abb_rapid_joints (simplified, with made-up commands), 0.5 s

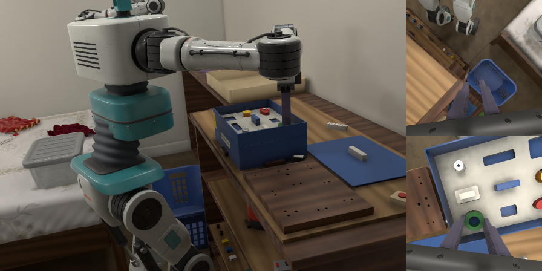R joints 83 76 -83 120 -91 91 -89, 374 -347 112, 0 0 -100, 74 67 0, 45. L joints 118 70 -103 118 105 -98 75, 375 319 215, 0 0 -100, -46 89 0, 25. Torso joints 350. Base. Camera -472 -1097 510, 54 76 -35, 79 -61 -10
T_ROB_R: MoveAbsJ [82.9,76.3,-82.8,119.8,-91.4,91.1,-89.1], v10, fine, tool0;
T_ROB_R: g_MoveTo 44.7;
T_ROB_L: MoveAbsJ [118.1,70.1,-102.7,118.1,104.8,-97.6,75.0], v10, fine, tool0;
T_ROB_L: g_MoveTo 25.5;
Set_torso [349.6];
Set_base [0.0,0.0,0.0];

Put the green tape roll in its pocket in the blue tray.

T_ROB_R: MoveAbsJ [82.4,76.3,-83.0,119.7,-91.9,90.5,-89.1], v10, fine, tool0;
T_ROB_R: g_MoveTo 59.7;
